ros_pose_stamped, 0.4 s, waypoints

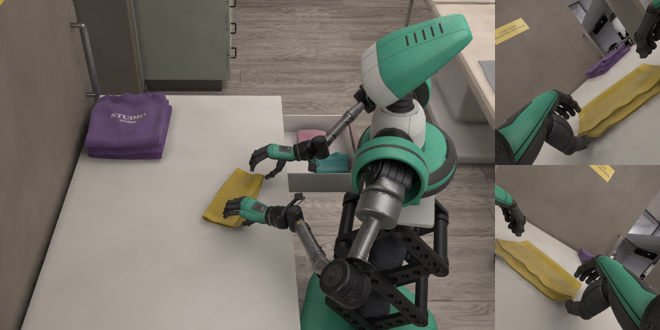R 441 -59 850, 54 20 -82, 81 12 57, 46, tips 15 16 124, 21 77 126, 4 78 125, -13 78 122, -27 80 109. L 462 156 843, 56 -11 -82, -80 17 -57, 47, tips 15 -16 124, 21 -77 125, 4 -78 125, -13 -77 122, -28 -80 109. Base. Camera 134 1310 2139, 19 -72 -67, -97 -26 1
right_pose: {position: {x: 0.4410, y: -0.0591, z: 0.8498}, orientation: {x: 0.611, y: 0.732, z: 0.262, w: 0.152}}
right_gripper: {position: 0.0463}
right_thumb: {thumb_x: 0.0152, thumb_y: 0.0162, thumb_z: 0.1244}
right_index: {index_x: 0.0209, index_y: 0.0773, index_z: 0.1256}
right_middle: {middle_x: 0.0041, middle_y: 0.0778, middle_z: 0.1254}
right_ring: {ring_x: -0.0126, ring_y: 0.0775, ring_z: 0.1215}
right_little: {little_x: -0.0273, little_y: 0.0799, little_z: 0.1090}
left_pose: {position: {x: 0.4616, y: 0.1558, z: 0.8433}, orientation: {x: -0.600, y: 0.742, z: -0.231, w: 0.191}}
left_gripper: {position: 0.0467}
left_thumb: {thumb_x: 0.0150, thumb_y: -0.0158, thumb_z: 0.1243}
left_index: {index_x: 0.0213, index_y: -0.0774, index_z: 0.1254}
left_middle: {middle_x: 0.0040, middle_y: -0.0776, middle_z: 0.1252}
left_ring: {ring_x: -0.0127, ring_y: -0.0775, ring_z: 0.1217}
left_little: {little_x: -0.0280, little_y: -0.0802, little_z: 0.1091}
base: {forward: 0.0000, left: 0.0000, turn_left: 0.000}

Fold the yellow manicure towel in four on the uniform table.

right_pose: {position: {x: 0.4203, y: -0.0588, z: 0.8550}, orientation: {x: 0.623, y: 0.735, z: 0.223, w: 0.147}}
right_gripper: {position: 0.0466}
right_thumb: {thumb_x: 0.0152, thumb_y: 0.0159, thumb_z: 0.1247}
right_index: {index_x: 0.0209, index_y: 0.0781, index_z: 0.1253}
right_middle: {middle_x: 0.0044, middle_y: 0.0780, middle_z: 0.1256}
right_ring: {ring_x: -0.0126, ring_y: 0.0773, ring_z: 0.1218}
left_pose: {position: {x: 0.4400, y: 0.1577, z: 0.8518}, orientation: {x: -0.604, y: 0.747, z: -0.214, w: 0.177}}
left_gripper: {position: 0.0468}
left_thumb: {thumb_x: 0.0149, thumb_y: -0.0160, thumb_z: 0.1243}
left_index: {index_x: 0.0213, index_y: -0.0780, index_z: 0.1252}
left_middle: {middle_x: 0.0037, middle_y: -0.0777, middle_z: 0.1251}
left_ring: {ring_x: -0.0126, ring_y: -0.0776, ring_z: 0.1214}
left_little: {little_x: -0.0277, little_y: -0.0808, little_z: 0.1099}
base: {forward: 0.0001, left: 0.0000, turn_left: 0.000}
